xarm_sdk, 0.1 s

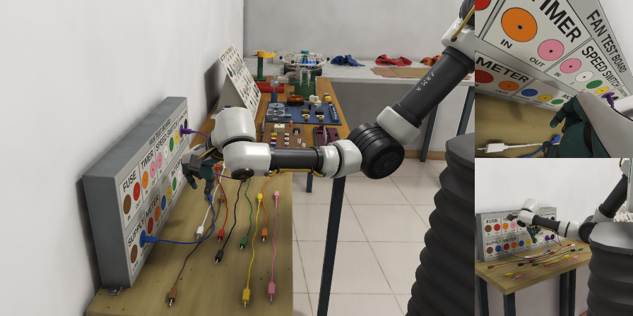R 510 -456 91, -13 -19 -97, 48 -87 10, 12, tips 14 28 124, 15 66 126, 6 43 74, -10 40 66, -22 39 60. Base. Camera 752 303 532, -37 -83 -42, -91 41 0
arm.set_servo_cartesian([509.9, -456.2, 91.1, 174.2, 11.9, 27.9])
arm.set_gripper_position(109)
arm.move_thumb(14.4, 27.5, 123.9)
arm.move_index(15.2, 66.4, 125.6)
arm.move_middle(6.3, 43.3, 73.9)
arm.move_ring(-9.9, 40.3, 65.9)
arm.move_little(-21.6, 39.3, 59.7)
base.move(0.0, 0.0, 0.0)

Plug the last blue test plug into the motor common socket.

arm.set_servo_cartesian([503.0, -467.8, 88.7, 172.2, 18.4, 36.5])
arm.set_gripper_position(103)
arm.move_thumb(14.6, 27.7, 123.9)
arm.move_index(15.0, 66.1, 125.5)
arm.move_middle(6.3, 43.5, 74.1)
arm.move_ring(-10.0, 40.3, 65.5)
arm.move_little(-21.4, 39.3, 59.7)
